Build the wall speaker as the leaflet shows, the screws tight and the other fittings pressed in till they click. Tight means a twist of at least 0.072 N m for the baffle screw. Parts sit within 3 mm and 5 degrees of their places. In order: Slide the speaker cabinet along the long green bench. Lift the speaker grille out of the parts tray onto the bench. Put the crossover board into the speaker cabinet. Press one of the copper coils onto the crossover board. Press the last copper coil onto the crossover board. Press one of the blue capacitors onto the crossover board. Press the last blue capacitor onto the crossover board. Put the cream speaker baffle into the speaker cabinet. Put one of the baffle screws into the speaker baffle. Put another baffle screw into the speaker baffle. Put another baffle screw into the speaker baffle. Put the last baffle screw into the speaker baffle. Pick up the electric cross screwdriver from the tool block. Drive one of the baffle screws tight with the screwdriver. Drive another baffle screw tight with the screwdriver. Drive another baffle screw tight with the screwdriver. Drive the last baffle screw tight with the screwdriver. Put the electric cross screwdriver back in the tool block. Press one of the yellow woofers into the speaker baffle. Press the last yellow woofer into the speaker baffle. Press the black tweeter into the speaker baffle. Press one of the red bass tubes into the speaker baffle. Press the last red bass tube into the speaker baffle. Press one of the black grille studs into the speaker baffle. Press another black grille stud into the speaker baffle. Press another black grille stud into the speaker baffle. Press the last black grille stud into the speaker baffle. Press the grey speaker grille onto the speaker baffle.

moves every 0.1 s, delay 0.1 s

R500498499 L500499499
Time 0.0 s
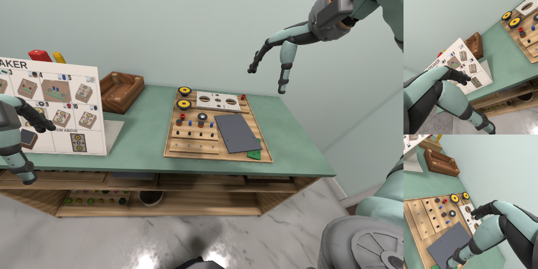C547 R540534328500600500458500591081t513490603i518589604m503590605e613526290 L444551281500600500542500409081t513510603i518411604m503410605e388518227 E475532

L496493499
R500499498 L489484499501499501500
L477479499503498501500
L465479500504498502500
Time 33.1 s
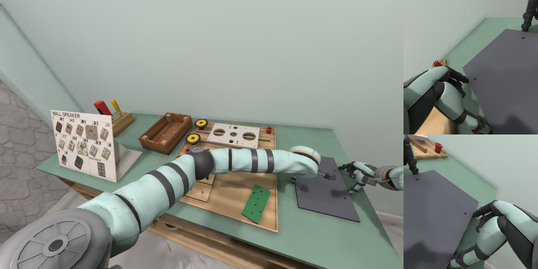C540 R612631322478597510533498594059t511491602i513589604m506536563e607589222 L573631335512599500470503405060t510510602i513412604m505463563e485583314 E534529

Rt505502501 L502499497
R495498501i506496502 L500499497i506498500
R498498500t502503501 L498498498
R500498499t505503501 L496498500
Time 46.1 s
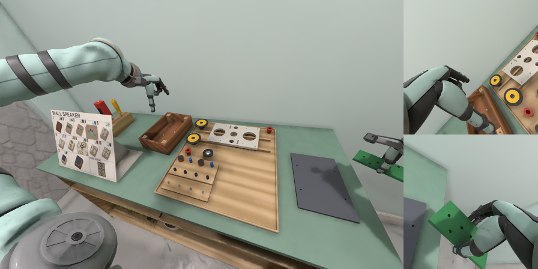C540 R624605317500600500581501559051t513508605i517571605m503572605e611571229 L455554364505599513464514408061t513511603i513411604m505463563e391516284 E534529

R500498498
hold
hold
B500504502
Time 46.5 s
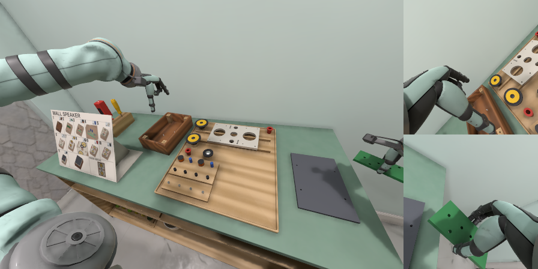C540 R624605317500600500581500558051t513508605i517571605m503572605e611571229 L455554364505599513464514408061t513511603i513411604m505463563e391516284 E534529

B500512507
B500520512
B500528517
B499536521
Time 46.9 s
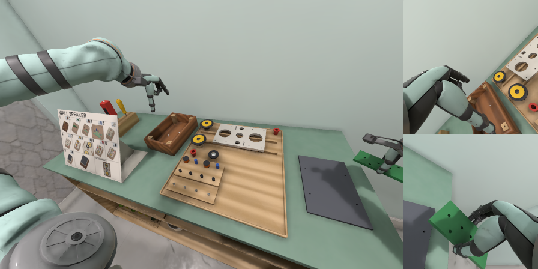C540 R624605317500600500581500558051t513508605i517571605m503572605e611571228 L455554364505599513464514408061t513511603i513411604m505463563e392516285 E534529

B499543525
B499549529
B498554533
R498498500 B498559535
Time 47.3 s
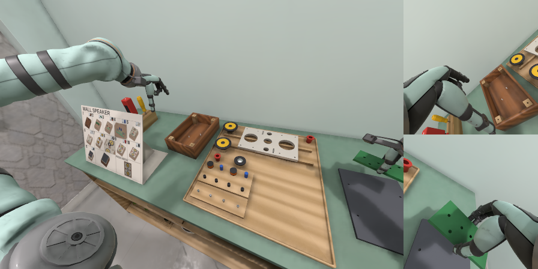C540 R624605317500600500581500558051t513508605i517571605m503572605e613571226 L455554364505599513464514408061t513511603i513411604m505463563e394515284 E534529

B498563537
B498566539
B498568540
B497569541
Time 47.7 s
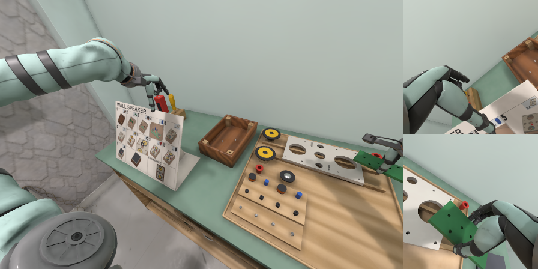C540 R624605317500600500581500558051t513508605i517571605m503572605e614571225 L455554364505599513464514408061t513511603i513411604m505463563e395515283 E534529

B497568541
B498567540
B498565539
B498562536
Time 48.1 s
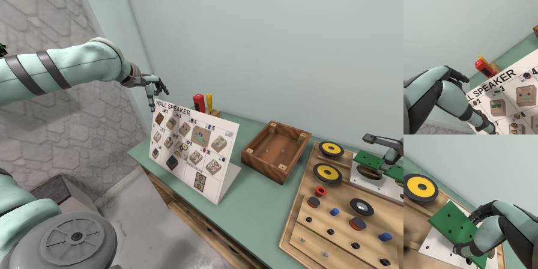C540 R624605317500600500581500558051t513508605i517571605m503572605e615571225 L455554364505599513464514408061t513511603i513411604m505463563e396515283 E534529

B498557534
B498552531
B499547528
B499540524
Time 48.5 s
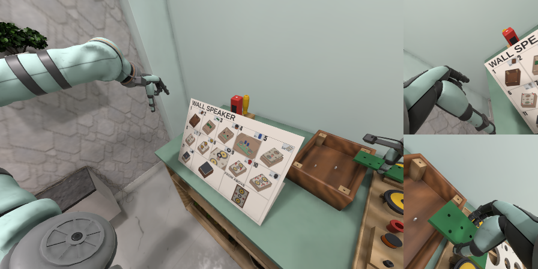C540 R625605317500600500581500558051t513508605i517571605m503572605e614571225 L456554363505599513464514408061t513511603i513411604m505463563e395515283 E534529

B499533520
B500525515
B500517510
B500509505
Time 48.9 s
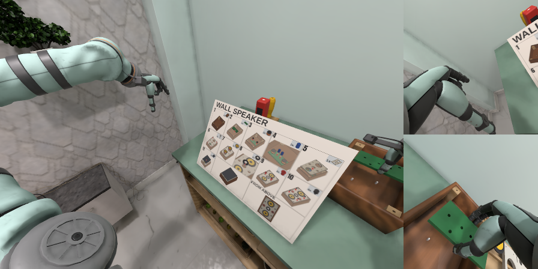C540 R625605317501600500581500558051t513508605i517571605m503572605e613571227 L456554363505599513464514408061t513511603i513411604m505463563e394515284 E534529

hold
hold
Rt500522496m501493499
hold
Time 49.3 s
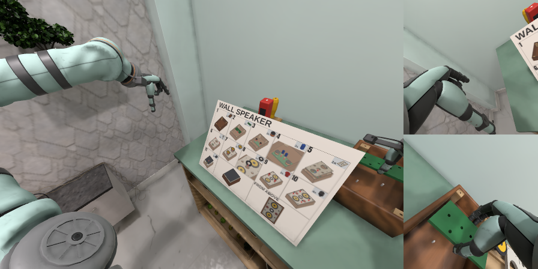C540 R624605317500600500581500558051t513508605i517571605m503572605e611571229 L456554364505599513464514408061t513511603i513411604m505463563e391516285 E534529

hold
hold
hold
hold
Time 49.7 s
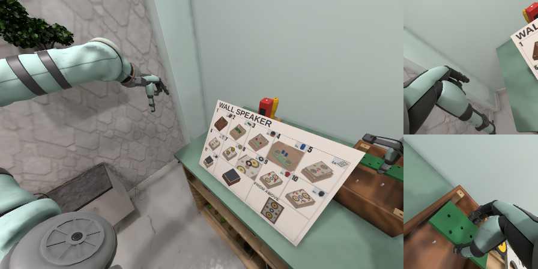C540 R624605317500600500581500558051t512508604i517571605m504572605e611571229 L456554364505599513464514408061t513511603i513411604m505463563e392516284 E534529

E499500
Rt502522497 E486500
E461500
E429500
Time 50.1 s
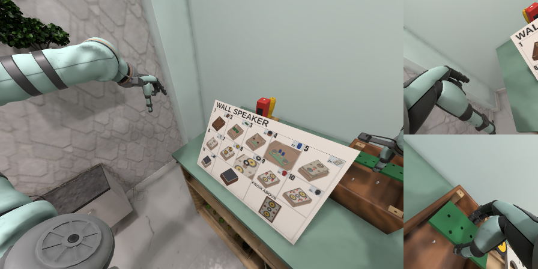C540 R621605321500600500579500561051t512508604i517571605m504572605e611571232 L451554362505599513467514407061t513511603i513411604m505463563e390515281 E532529

E398500
E373500
E356500
E349500
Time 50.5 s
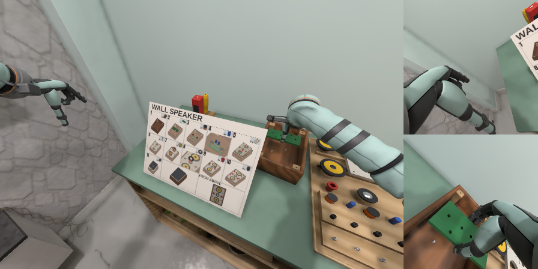C543 R569604364500600500546500589051t512508604i517571605m504572605e598570279 L397553328499599514510514401061t513511603i513411604m505463563e377515228 E507529

Rt503522497 E352500
E365500
E388500
E418500
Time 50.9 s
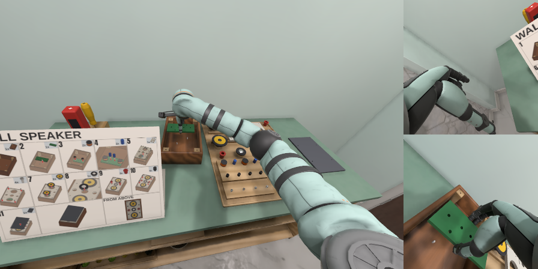C541 R476605378500600500485500599051t513508604i517571605m504572605e549571326 L357554249491599510566514426061t513511603i513411604m505463563e399515155 E470529

E452500
hold
hold
hold
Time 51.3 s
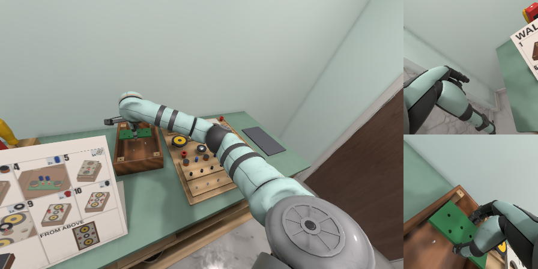C539 R444606369500600500464500593051t513508604i517571605m504572605e526571334 L356554217489599508580514442061t513511603i513411604m505463563e417516135 E457529

hold
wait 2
R502507500
R503517502
R503522503
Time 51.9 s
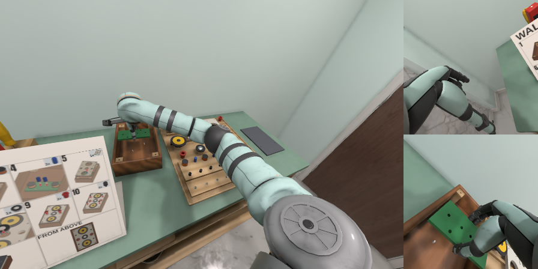C539 R443607369500600500464500593051t513508604i517571605m504572605e525572334 L356554216489599508581514442061t513511603i513411604m505463563e417516135 E457529

R504523502
R504523502
R504522502
R503517501
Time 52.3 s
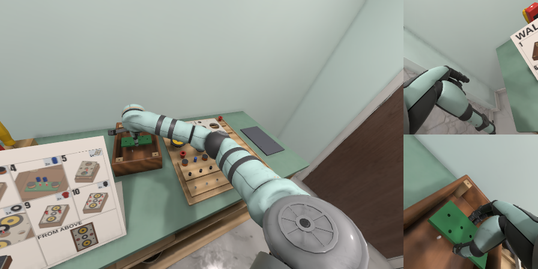C539 R444618370500600500464500593051t513508604i517571605m504572605e527577333 L356554216489599508581514442061t513511603i513411604m505463563e417516135 E457529

R502512500
R501506500
hold
hold
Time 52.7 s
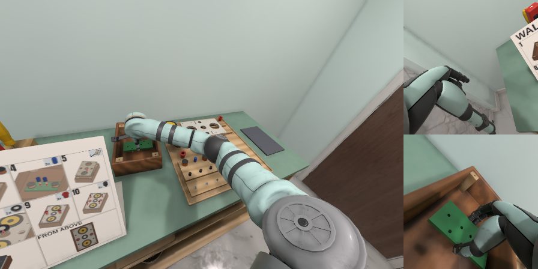C539 R444624370500600500464500593051t513508604i517571605m504572605e527580332 L356554216489599508581514442061t513511603i513411604m505463563e417516135 E457529

hold
R501499500500500501500
R501501500
R501502500
R501502500
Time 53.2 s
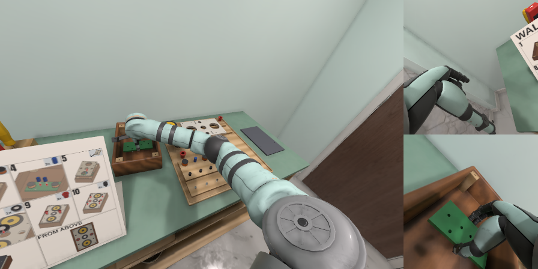C539 R444625371500600500464500593051t513508604i517571605m504572605e527580332 L356554216489599508581514442061t513511603i513411604m505463563e417516135 E457529

R501503499
R501503499
hold
R501500499
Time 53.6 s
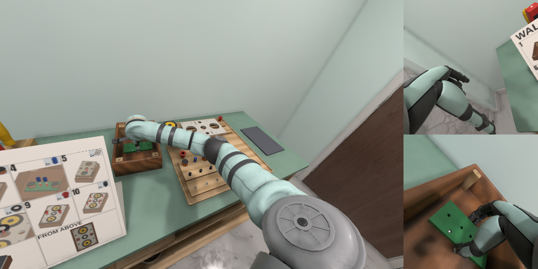C539 R444627371500600500464500593051t513508604i517571605m504572605e527581331 L356554216489599508581514442061t513511603i513411604m505463563e417516135 E457529

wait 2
Rt500517498i500489499m500495499
Rt500506500i500496500m500498500
R502498500t500499500i500501500m500501500
Rt500499500i500501500m500501500
Rt500499500i500502500m500502500
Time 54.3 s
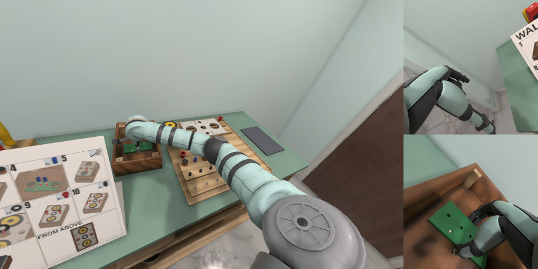C539 R444627371500600500464500593054t513506604i518572605m504573605e527581331 L356554216489599508581514442061t513511603i513411604m505463563e417516135 E457529

Rt500498500i500502500m500503500
Rt500494500i500505500m500506500
Rt500492500i500507500m500507500
Rt500495500i500505500m500504500
Ri500502500m500501500
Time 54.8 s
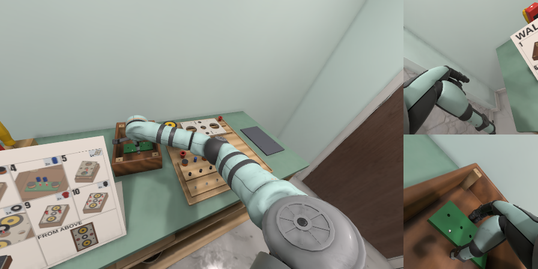C539 R444627371500600500464500593067t513499605i518579605m504580605e527581331 L356554216489599508581514442061t513511603i513411604m505463563e417516135 E457529

R501497499t499500500
R501492499
R501486499
R503488494497500499500
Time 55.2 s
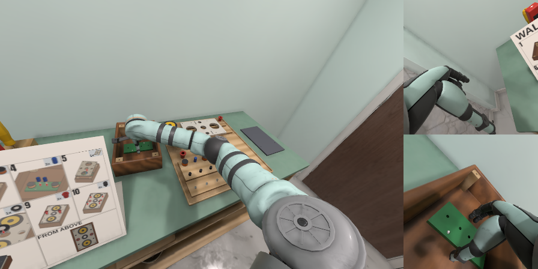C539 R444625370500600500463500593069t513498604i518580605m504580605e527581331 L356554216489599508581514442061t513511603i513411604m505463563e417516135 E457529

R505494488494500498500
R506497486493500497500
R506498486492500497500
R505500487493500497500
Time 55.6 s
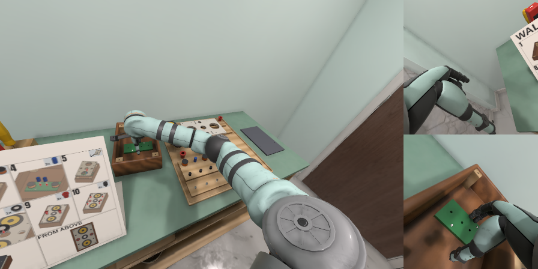C539 R446623365503600491464509593069t513498604i518580605m504580605e527580332 L356554216489599508581514442061t513511603i513411604m505463563e417516135 E457529

R505502489494500498500
R503504494
R502507498
R502510499
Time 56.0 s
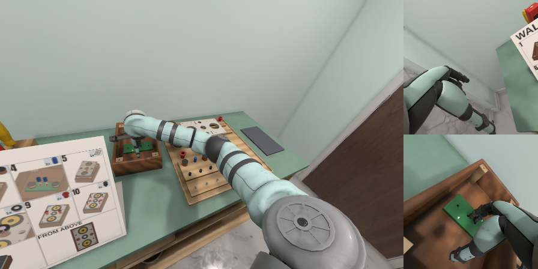C539 R447624362505599485464516592069t513498604i518580605m504581604e527580332 L356554217489599508581514442061t513511603i513411604m505463563e417516135 E457529

R502513499
R501516499
R502519500m500497502
R502518500496500498500
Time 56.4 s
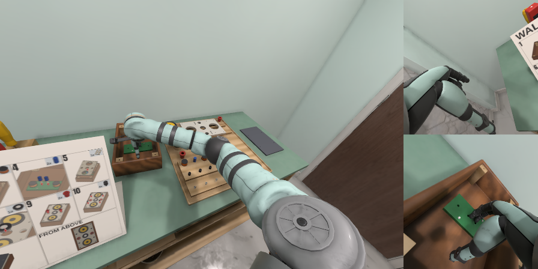C538 R446625363504599488464512592070t513498604i517580605m503581604e527581333 L356555217489599508581514443061t513511603i513411604m505463563e416517136 E457529

hold
Rm500497503
Ri501500501
R502516499t500503500i501496501m500495502
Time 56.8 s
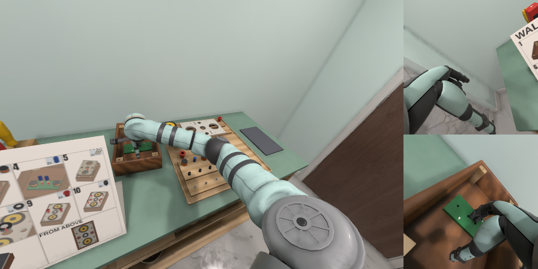C538 R446625364503599489464511593069t513498604i517579605m503580604e527582333 L356555217489599508581514443061t513511603i513411604m505463563e415517137 E457529

R502507499t500508500i500490500m500490501
R503496499t500512500i500489500m500487501e498492503
R507479497495499498500t500510500i500488500
R514462495498498499500i500498500m500498500
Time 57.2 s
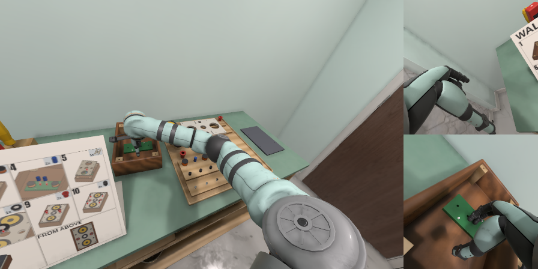C539 R448623361505599486464515592051t513507605i517570605m503572605e528579332 L356555217489599508581513442061t513511603i513411604m505463563e417516135 E457529

R526459493501496501500t502524496i500486498m500494499
R536467491502494501500t500501500i500499500m500498500
R542477491502492501500t501510498i500493499m500493499
R545486492502491502500t499490501i500505500m500500501
